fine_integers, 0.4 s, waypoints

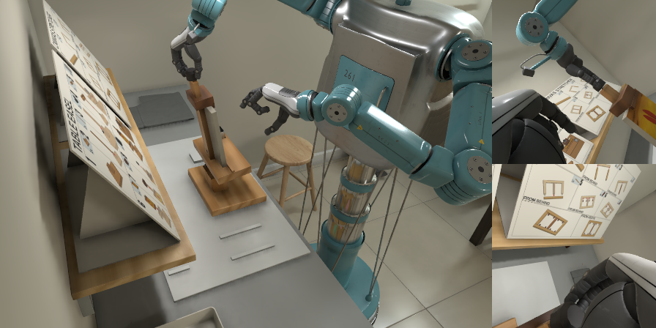R 523 -248 458, -19 4 -98, 36 -93 -11, 29, tips 15 25 124, 21 68 125, 4 69 125. L 478 7 437, 26 -51 -82, -37 73 -57, 48, tips 15 -4 124, 15 -89 125, 6 -44 74. Camera 957 651 895, -46 -65 -60, -84 55 5
52260,-24783,45828,-30004,-5777,2793,2894,1492,2493,12419,2094,6840,12477,384,6934,12490,47831,695,43665,-6690,27897,-8816,4763,1536,-374,12426,1539,-8899,12549,625,-4374,7439

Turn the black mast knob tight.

52354,-24794,45867,-30878,3846,3181,1400,1583,3602,12117,2085,6275,12322,406,6618,12392,47891,612,43695,-6685,27895,-8835,4794,1545,-440,12435,1614,-8888,12551,625,-4370,7515
